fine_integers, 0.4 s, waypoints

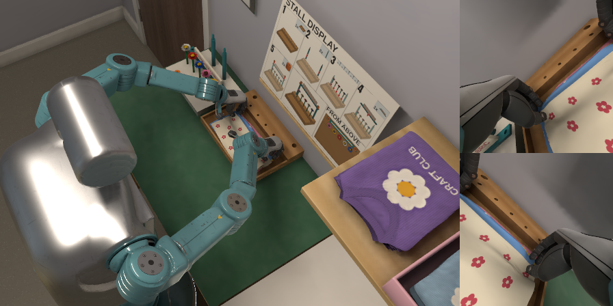R 617 39 34, 4 0 -100, 100 0 4, 12, tips 15 34 124, 22 60 125, 4 60 125. L 621 256 35, 4 0 -100, -100 0 -4, 12, tips 15 -34 124, 21 -60 125, 4 -60 126. Base. Camera 64 -550 1399, 28 42 -86, 85 -53 2
61740,3943,3435,22013,22002,380,1153,1496,3352,12411,2163,6012,12541,383,5997,12541,62073,25561,3501,-21978,22050,-479,1171,1503,-3355,12434,2084,-6034,12515,376,-6018,12558,0,0,0

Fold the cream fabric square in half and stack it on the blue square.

61648,4022,4247,22017,22002,369,1309,1494,3153,12510,2067,6010,12541,385,5993,12545,62094,25536,4295,-21978,22055,-475,1252,1474,-3337,12462,2184,-6034,12615,374,-6010,12561,-10,3,2
